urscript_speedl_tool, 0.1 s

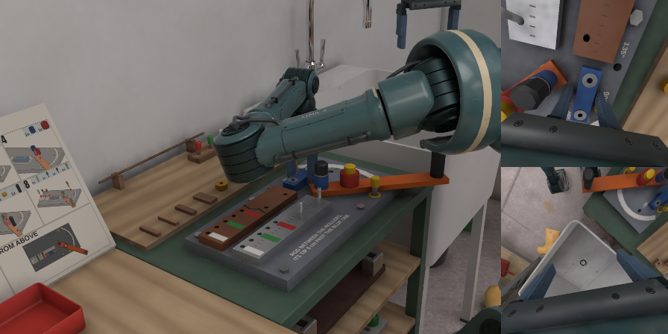R 375 317 1302, 0 100 0, -97 0 -26, 110. L 84 563 1147, 0 100 1, -79 0 62, 41. Base. Camera 581, -2 42 91, 100 5 0

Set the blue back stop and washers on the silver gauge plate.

speedl(in_tool([0.000, 0.000, 0.000, 0.00, 0.00, 0.00]), a=5) # right
rq_move(0) # right
speedl(in_tool([0.000, 0.000, 0.000, 0.00, 0.00, 0.00]), a=5) # left
rq_move(160) # left
set_base([0.000, 0.000, 0.00])
